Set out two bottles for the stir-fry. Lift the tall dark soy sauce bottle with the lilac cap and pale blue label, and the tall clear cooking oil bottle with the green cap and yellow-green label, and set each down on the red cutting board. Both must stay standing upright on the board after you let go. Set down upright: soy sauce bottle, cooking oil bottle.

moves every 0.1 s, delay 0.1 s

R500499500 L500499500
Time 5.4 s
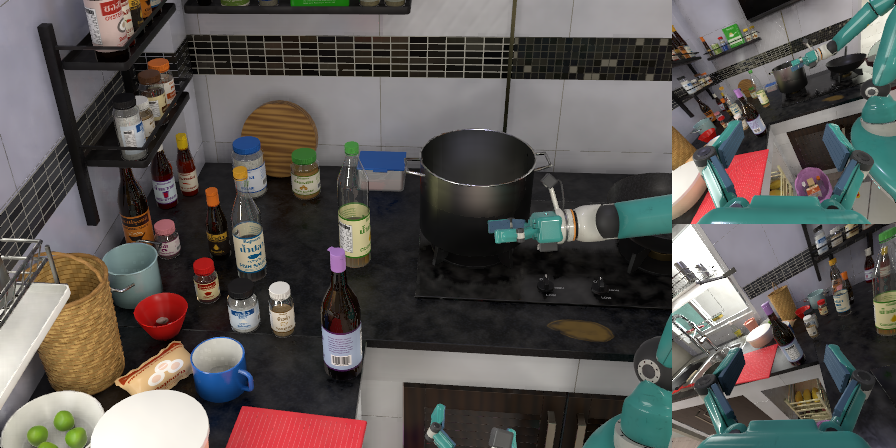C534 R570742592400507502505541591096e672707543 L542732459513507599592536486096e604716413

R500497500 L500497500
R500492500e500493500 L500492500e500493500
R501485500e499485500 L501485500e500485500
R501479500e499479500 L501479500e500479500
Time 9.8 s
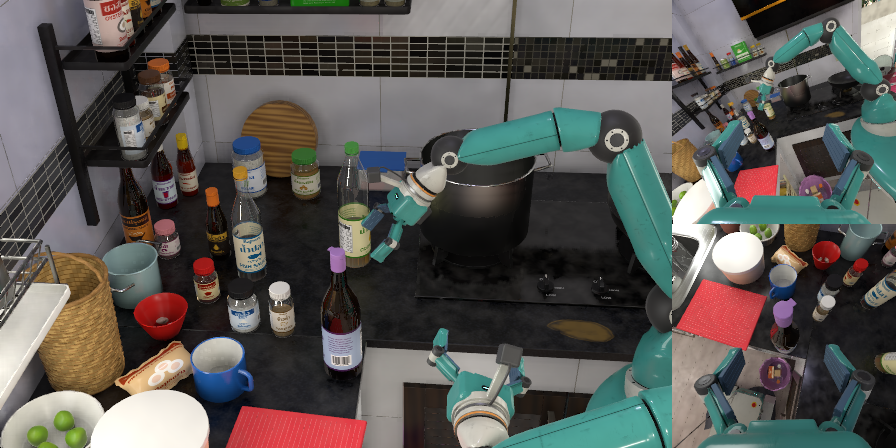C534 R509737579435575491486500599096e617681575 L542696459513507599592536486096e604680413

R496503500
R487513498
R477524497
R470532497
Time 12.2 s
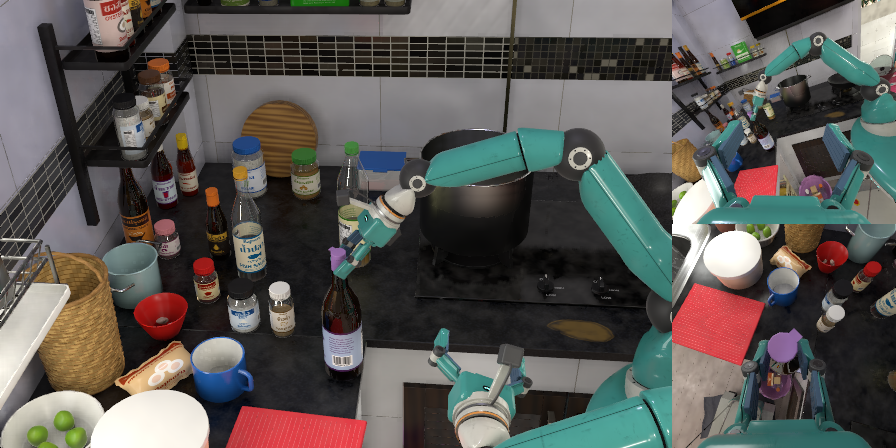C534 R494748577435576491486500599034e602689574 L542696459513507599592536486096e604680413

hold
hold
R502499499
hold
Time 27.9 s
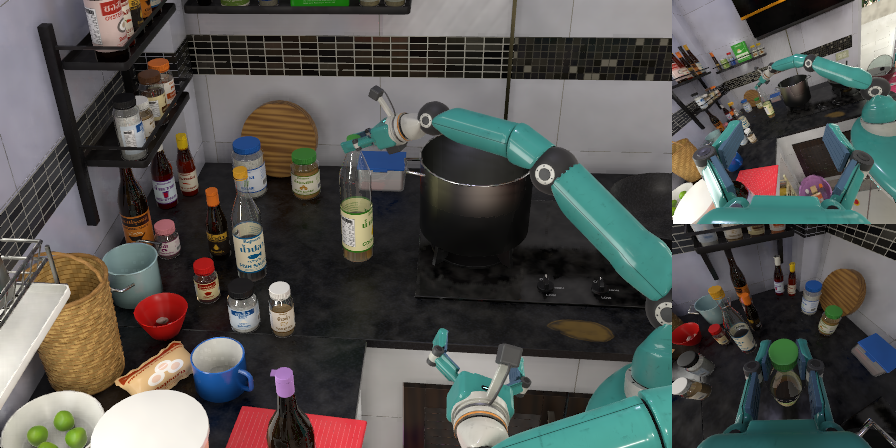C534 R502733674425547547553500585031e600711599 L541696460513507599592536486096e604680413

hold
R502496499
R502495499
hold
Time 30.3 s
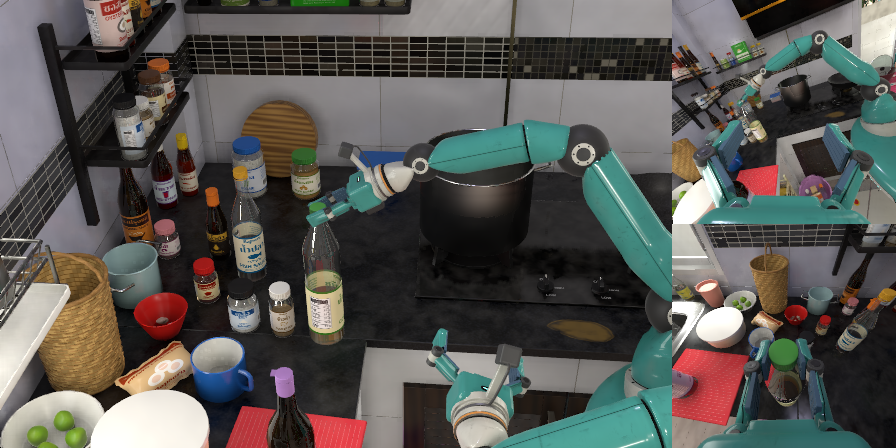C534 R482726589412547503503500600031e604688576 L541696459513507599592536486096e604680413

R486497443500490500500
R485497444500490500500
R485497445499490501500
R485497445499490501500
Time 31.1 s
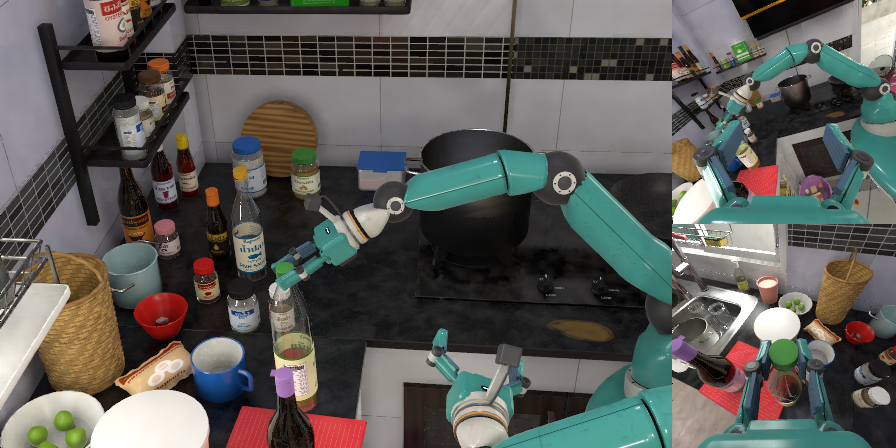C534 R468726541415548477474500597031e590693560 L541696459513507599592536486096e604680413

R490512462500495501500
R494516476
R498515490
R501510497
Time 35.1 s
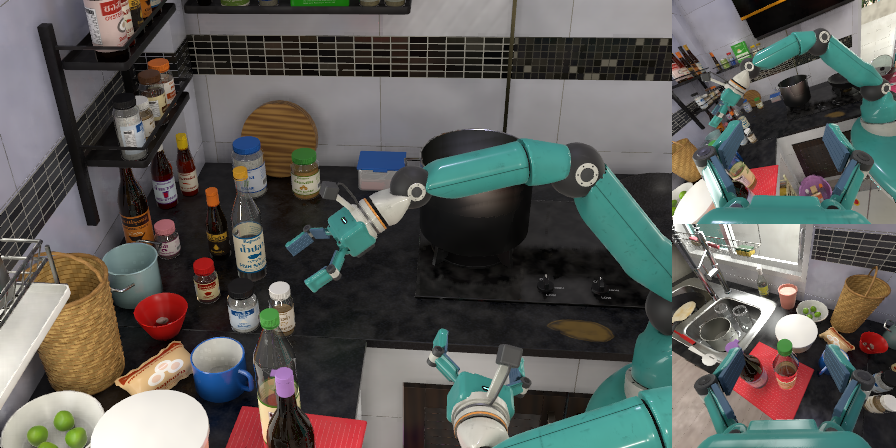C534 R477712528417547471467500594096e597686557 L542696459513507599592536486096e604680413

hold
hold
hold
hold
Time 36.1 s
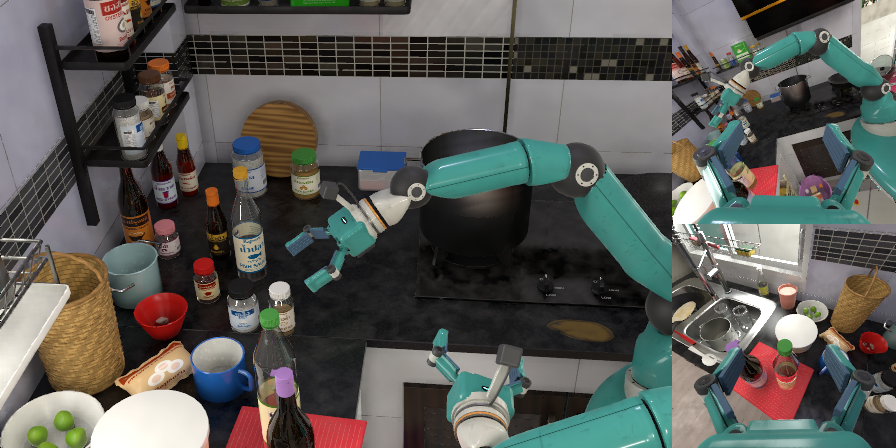C534 R477712528417547471467500594096e597686557 L542696459513507599592536486096e604680413

done
